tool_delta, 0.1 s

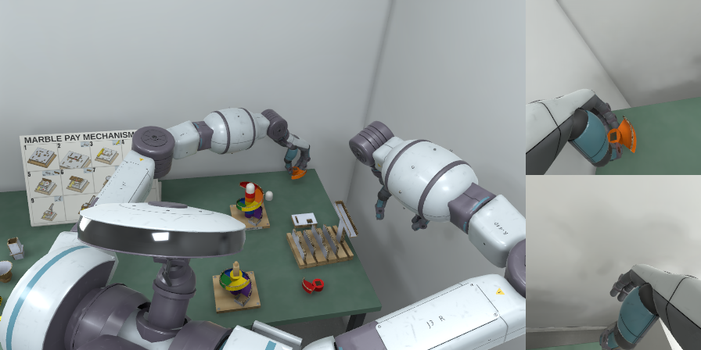R 398 719 792, -1 100 -1, 97 0 -26, 72, tips 21 11 153, 33 105 155, 9 104 155. L 169 911 1268, 0 100 0, -78 0 -62, 25, tips 22 -34 153, 33 -80 154, 9 -80 154. Base. Camera 979, 3 60 80, 100 -5 0

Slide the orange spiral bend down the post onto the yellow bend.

R500500500500500500501t500500500i500500500m500499500 L502503495500500499486t501489497i499505499m500506498 B500500500
